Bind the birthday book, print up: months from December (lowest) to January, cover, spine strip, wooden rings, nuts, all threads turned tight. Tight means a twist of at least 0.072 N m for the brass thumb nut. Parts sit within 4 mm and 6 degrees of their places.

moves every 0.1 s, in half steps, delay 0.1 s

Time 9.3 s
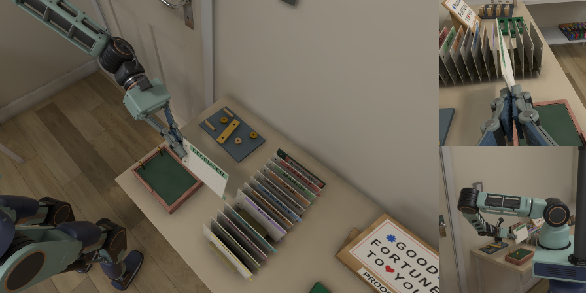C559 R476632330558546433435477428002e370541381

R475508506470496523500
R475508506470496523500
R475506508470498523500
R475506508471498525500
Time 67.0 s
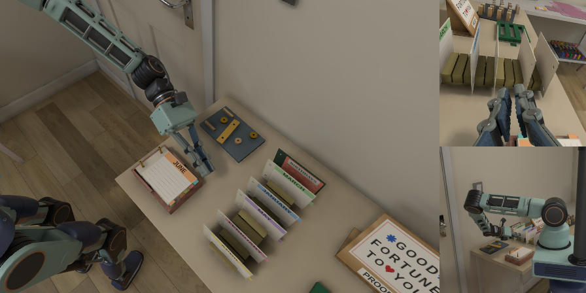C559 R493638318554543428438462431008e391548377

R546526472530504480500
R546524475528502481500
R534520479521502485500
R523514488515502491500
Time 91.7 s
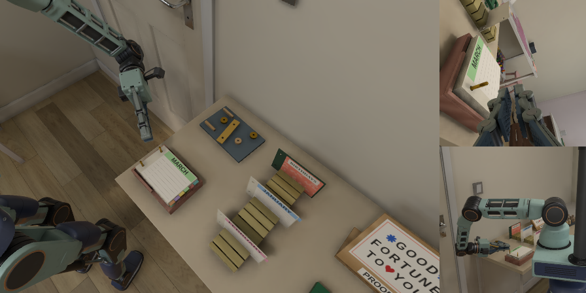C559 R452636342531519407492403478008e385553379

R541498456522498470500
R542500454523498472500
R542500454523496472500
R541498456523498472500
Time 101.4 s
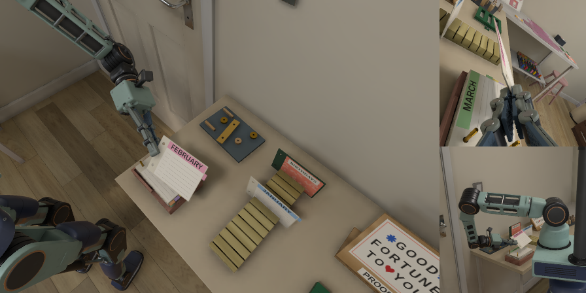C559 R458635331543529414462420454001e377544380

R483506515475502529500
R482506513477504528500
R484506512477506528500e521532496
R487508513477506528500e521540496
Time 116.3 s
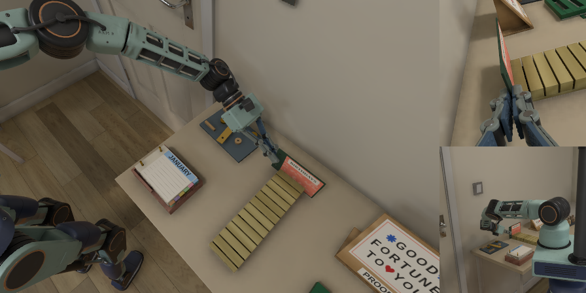C559 R540650335562551441431501428002e424568355

R487454513
R462448537498500501500
R436456560497500502500
R424464572494500501500e435470551
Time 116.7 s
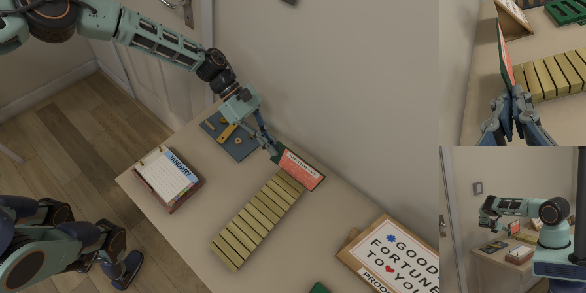C559 R536642339563551441431500427002e420560360

R422468573494502501500
R422472573495502503500
R419474568491500505500
R422482540481498511500
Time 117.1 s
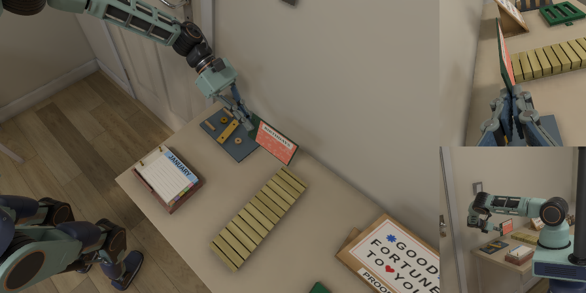C559 R519635355562550439432497427002e406553371

R426492512473498517500
R434502488470498520500
R440504478470498523500
R441506475468498524500
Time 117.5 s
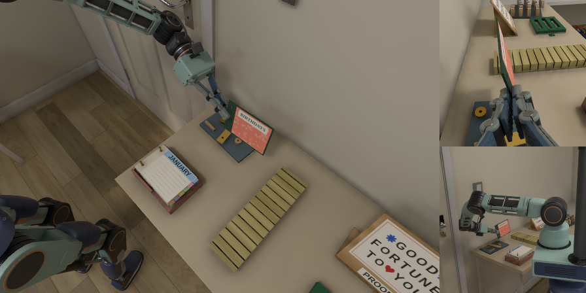C559 R503632359558545433435476428002e397551375

R445504475468498524500
R443506476469500526500
R443506476471500525500
R442506474472500527500
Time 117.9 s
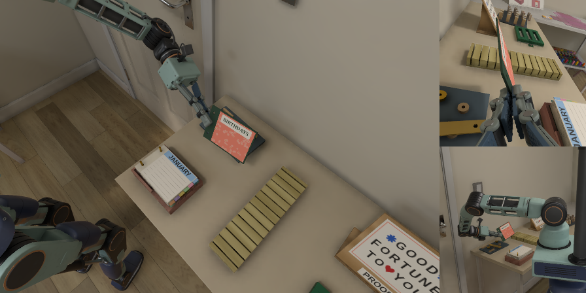C559 R491634354552539424443449435002e393551376

R444504473472500527500e481508507
R442506474472502527500
R443506476472504527500
R443506476473504528500
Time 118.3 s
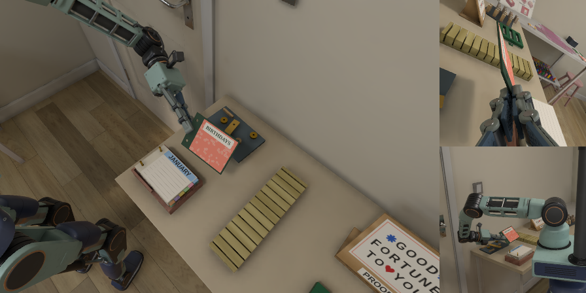C559 R478635348546531416456426449002e389552378

R445506475475504529500
R442504474476504531500
R442504474476504531500
R446506477477506528500
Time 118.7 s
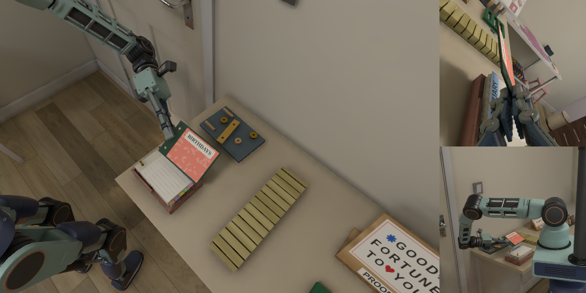C559 R465636342538523410474410466002e388553378

R446510477476508531500
R456516482478508530500
R466522486482506528500
R480528491486506523500
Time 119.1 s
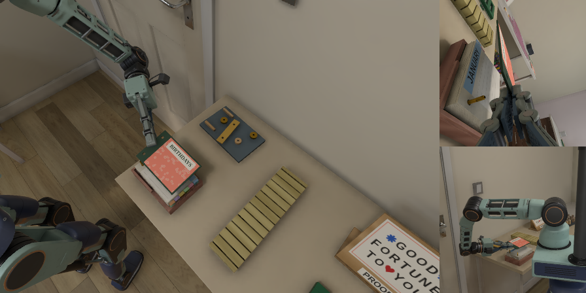C559 R454638338529515406495402483002e389556378

R495528496489504516500
R500518500494502509500
R500506500
hold
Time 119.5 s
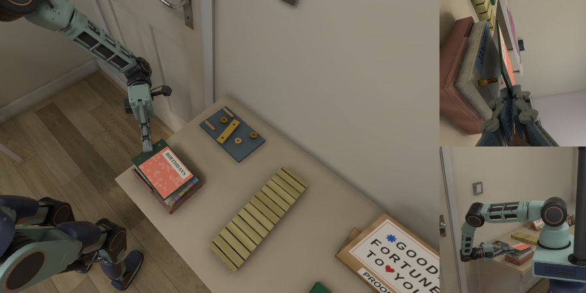C559 R451643336525510404507401492002e392564377

hold
R502504499503496501500
R501508497503492501500
R499514498501494502500
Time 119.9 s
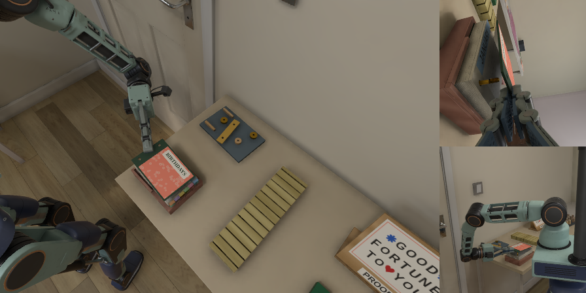C559 R451644336526511404508401491002e392563377

R500516500501498502510
R502512499501500502503
R499504503
R493498523
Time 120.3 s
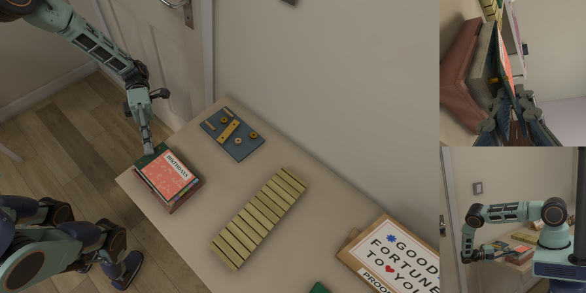C559 R451647336528512405509401490012e391564377

R486490543501500497500
R485468542510500489500
R492450529518502484500e477434512
R503452517524506478500e481432507
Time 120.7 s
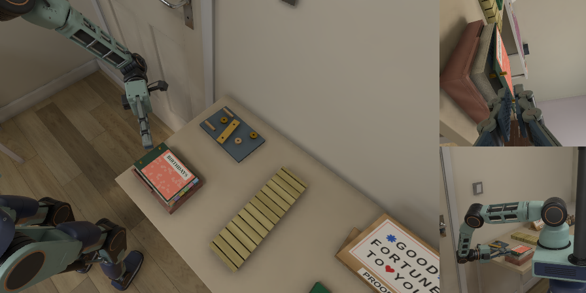C559 R449644343529514405506401487008e389562378

R514466508527508475500e491440501
R522482505527508475500
R525492506528508476500
R526500505526510477500
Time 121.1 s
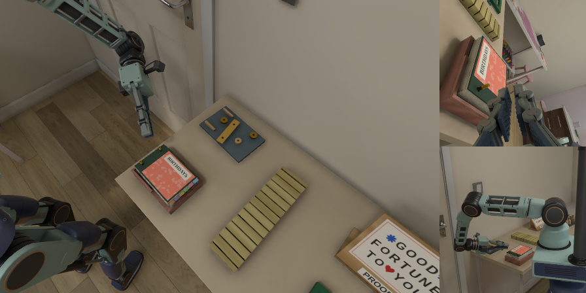C559 R452636346528527408487406468008e386548379

R527500507526512477500
R529502508528512476500
R529502508528512476526
R527502507526514477500
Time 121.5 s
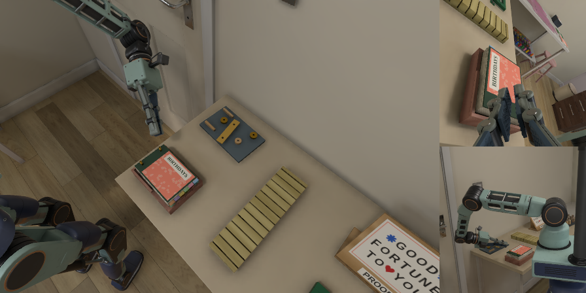C559 R458636347526541413468418452008e389542377

R527500507526516477500
R527502507527516479500
R527502507527516479500
R527500507525518480500
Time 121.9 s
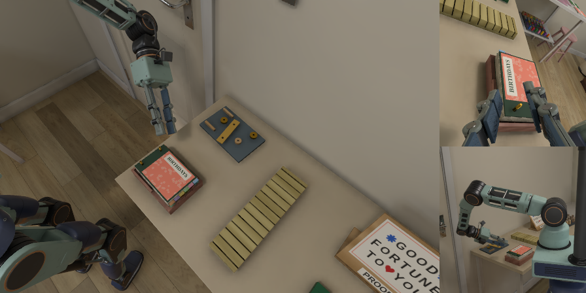C559 R464636349524554419449436442034e392537375

R527502507525520480500
R529502508526520482500
R527500507526520482500
R527500507525520483500
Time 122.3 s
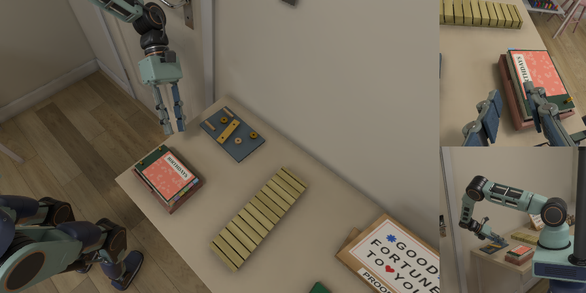C559 R471636351522567429430460441034e396531371

R527502507525522483500e515488491
R529502508526524484500
R527500510526524484500
R529500508524526486500
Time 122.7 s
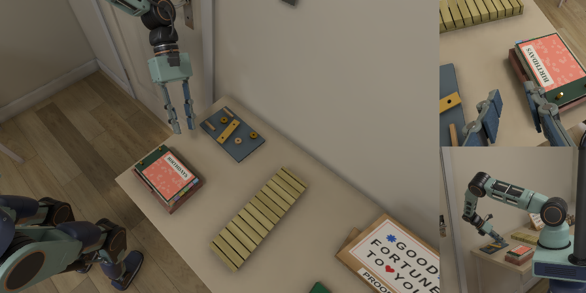C559 R476636352519575437418477448034e399529369

R527502507525526487500
R529502508525526487500
R526500508523526488500
R527500510522528489500
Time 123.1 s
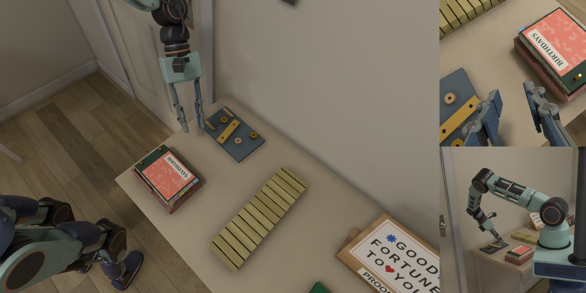C559 R482637354516584448407495463034e405525365

R526502508523528491500
R529504508524528493500
R529504508524530493500
R527506507522530494500
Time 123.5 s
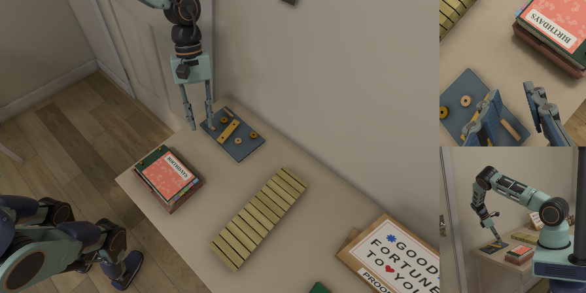C559 R488637356512591460402506484034e411524361

R526508508522530494500
R526512508523530495500
R526514508521532496500
R527516510520532498500
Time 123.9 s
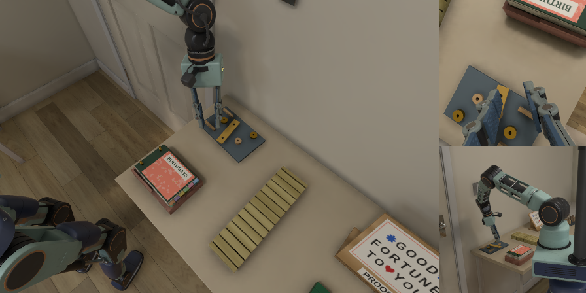C559 R494639358508596474401511509034e417524355

R526518508521530499500
R527522507521532499500
R526524508519532500500
R524526509520532502500
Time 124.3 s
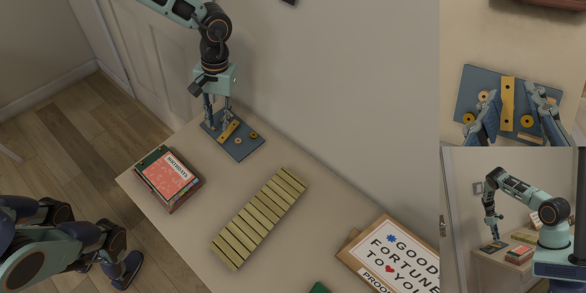C559 R500642359504599487406509534034e425527350

R523524507518530503500e529526478
R519520505515524502500
R512514504511516503500
R508506502505510501500
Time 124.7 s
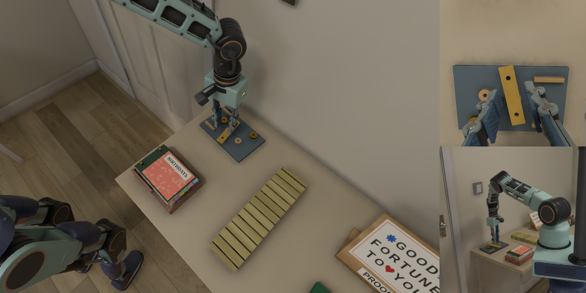C559 R505648361500600499416501555034e431533345

hold
hold
hold
R502514499499498498500
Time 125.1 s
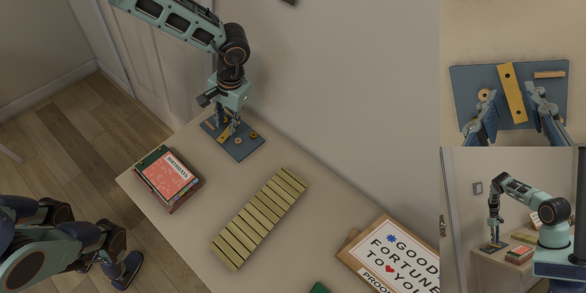C559 R506649361500600502419499558034e432534343

R502528499499496498500
R502534499499498498500
R502528499
R500520500
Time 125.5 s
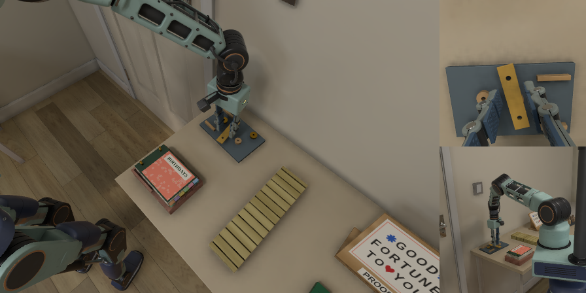C559 R506653361501600501418500557034e433537344

R500510500
R500504500
hold
R500500500500500500482
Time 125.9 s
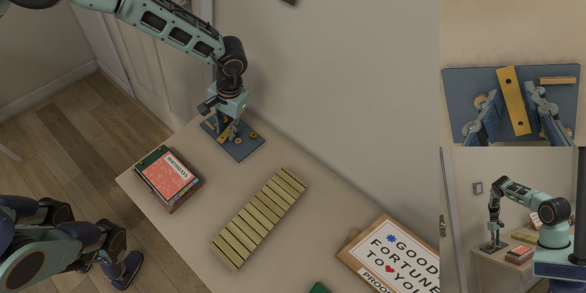C559 R506656361501600501418500557034e433539344

hold
hold
hold
hold
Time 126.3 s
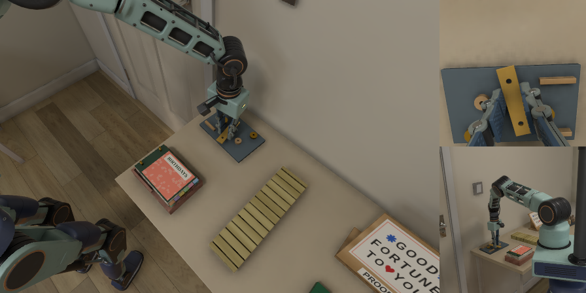C559 R506656361501600501418500557023e433539344

R500500500500500500492
R500498500
R500480500
R497456499
R489430493500504500500
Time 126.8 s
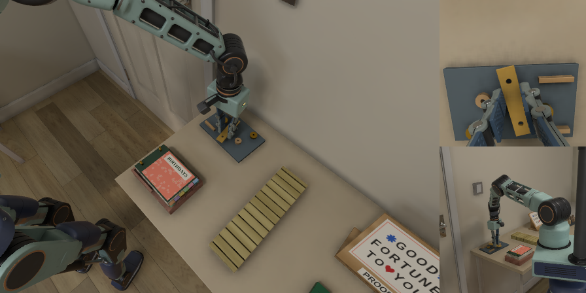C559 R506653361501600501418500557022e433537344

R475418485500506500500
R452430471498506501500
R429452456499506503500e453416500
R418474449499508503500
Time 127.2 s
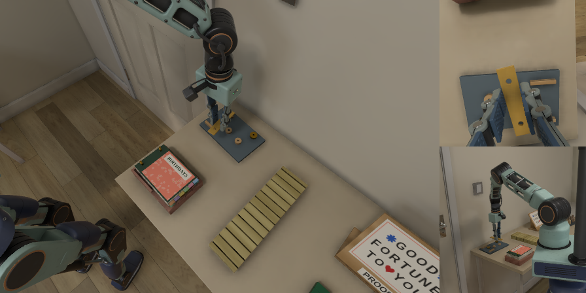C559 R499638356502600501420501560022e427521344

R415486449499508503500
R412492448498506501500
R411492446498506501500
R412492448499506503500
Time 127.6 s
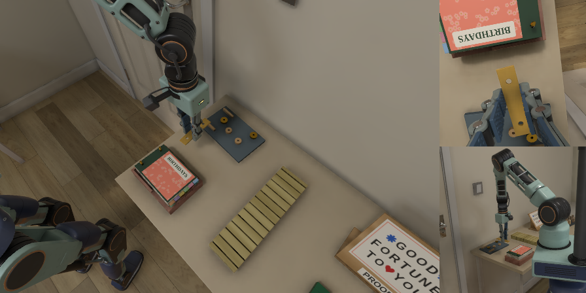C559 R480635344502600501424501565022e417504341

R412492448499506503500
R417498447499506503500
R419502451499506503500
R437506461498506501500
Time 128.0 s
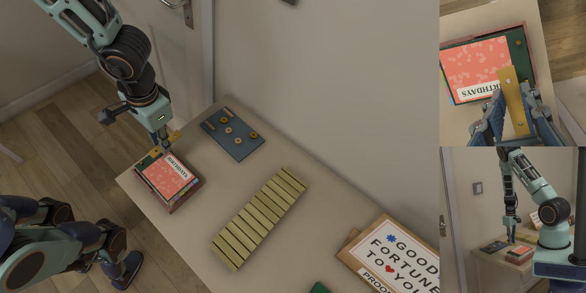C559 R461634333501600501427500568022e410493335

R457508475498504501500
R478506487
hold
hold
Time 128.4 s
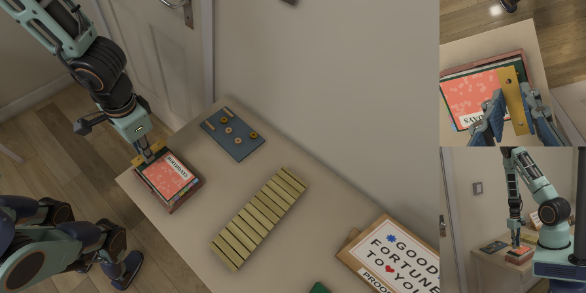C559 R453635328501600501428500570022e407489331

R500500500
R500502500
R498510504
R495518510
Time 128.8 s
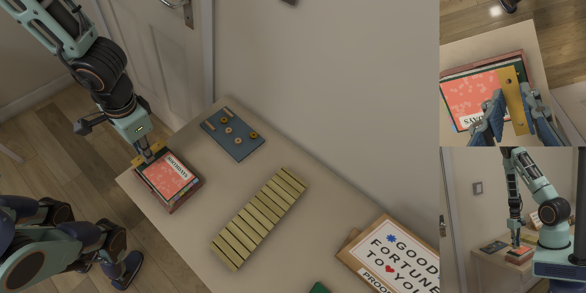C559 R453635328501600500428500570022e408489331

R494522513500502500500
R495520510
R497512507
R499504503
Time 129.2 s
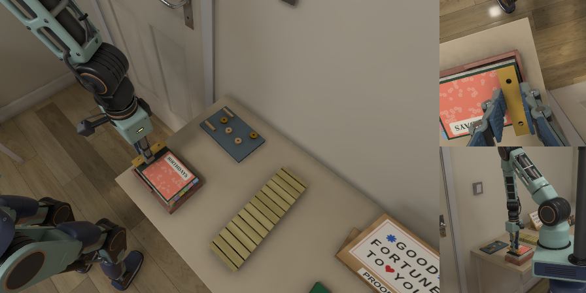C559 R452640330501600500429500571022e410492333

hold
hold
R499506498e502504503
R499512498e508508505
R500510500e507506503
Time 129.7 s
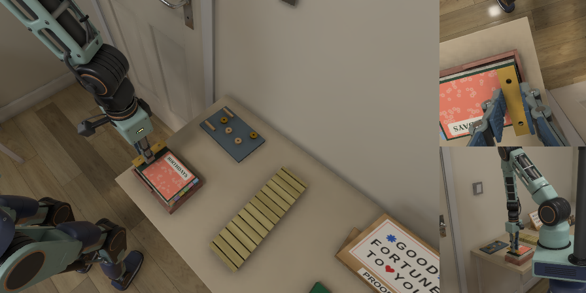C559 R451640330501600500429500571022e410492334

Re503502501
hold
hold
R500512500
R500524500
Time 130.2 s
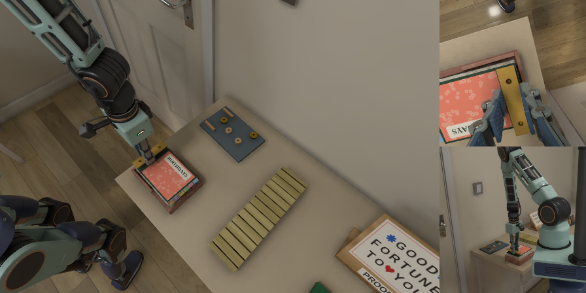C559 R451642330501600500429500571022e411493334

R502520499
R502508499502500499514
hold
R500500500500500500500
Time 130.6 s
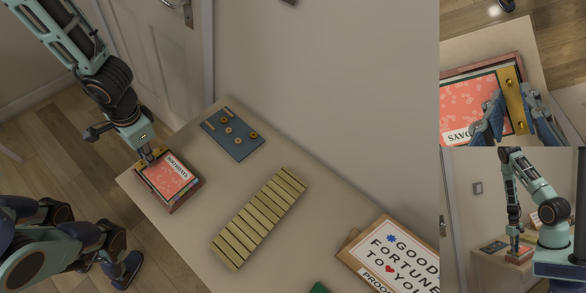C559 R452645330501600501429500570024e414495333

hold
R500496500
R500476500
R504456502500498500500
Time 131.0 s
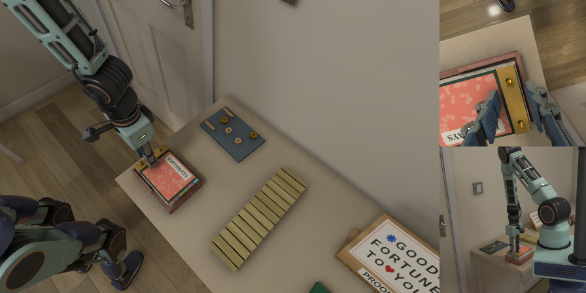C559 R452645330501600501429500570037e414495334

R524454516500486500500
R551468530500474500500
R569488540498466501500
R570502542498462501500
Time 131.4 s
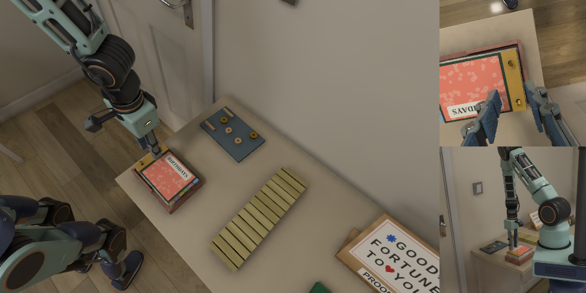C559 R457636334501600501422500563037e409492334

R571508544500462500500e529540520
R573508543502462499500
R571510544499462498500
R571510544499462498500
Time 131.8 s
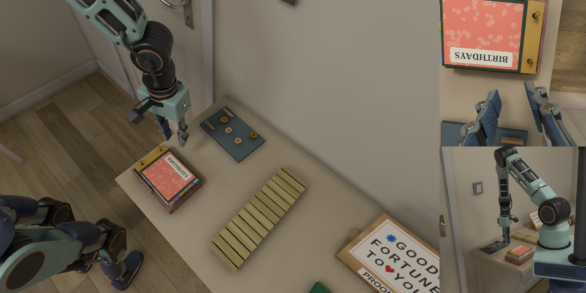C559 R473637343500600500408500538037e415500338

R571508544502464499500
R573508543502464499500
R573516543502462499500
R571524544502464499500
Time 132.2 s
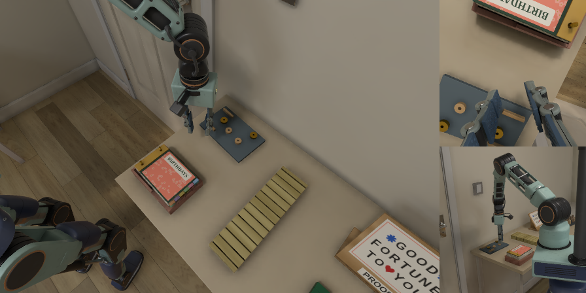C559 R488639353500600500401500510037e424511340

R570534542501464497500
R567542541501464497500
R554540535502472499500
R540532523502480499500
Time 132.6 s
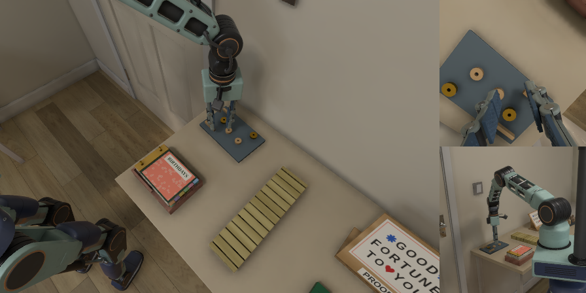C559 R503646362500600500402500482037e433529340

R522518513
hold
R501498502501500497500
hold
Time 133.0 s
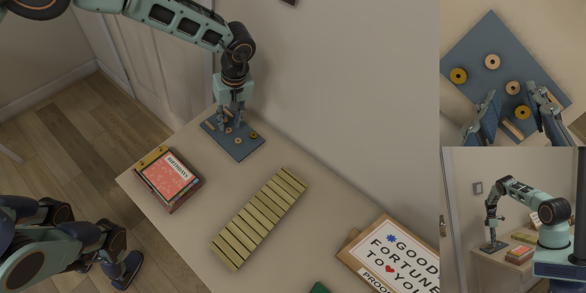C559 R509651365500600500404500473037e436538339

R500502500
R500512500
R497524499
R500530500
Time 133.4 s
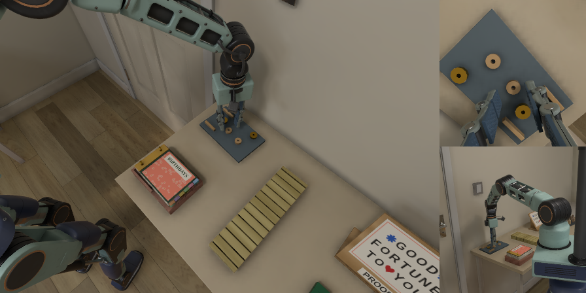C559 R509651365501600500404501473037e436538339

R500528500
R500520500
R500510500
hold
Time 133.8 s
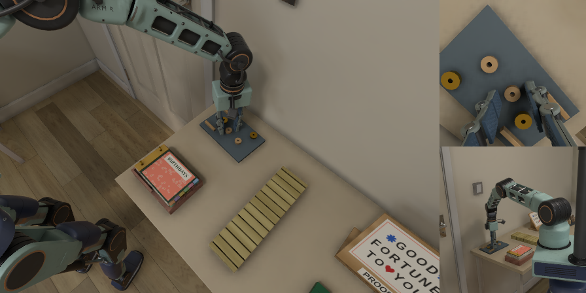C559 R509657365500600500404501473037e437542339

hold
R500502500498500501478
hold
R500502500500500500500
